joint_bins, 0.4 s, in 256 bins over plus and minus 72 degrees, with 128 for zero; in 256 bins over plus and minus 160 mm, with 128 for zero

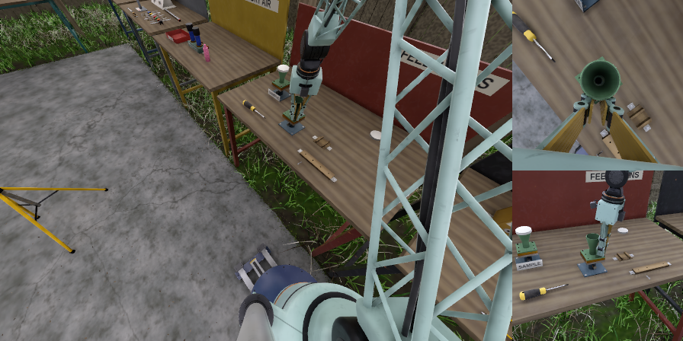R joints -27 42 96 -1 35 8, 795 387 116, 11 5 -99, 34 -94 -1, 13. Torso joints 143. Camera 44 241 710, 49 25 -84, 45 -89 0

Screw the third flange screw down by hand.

128 126 134 128 124 128 19 128
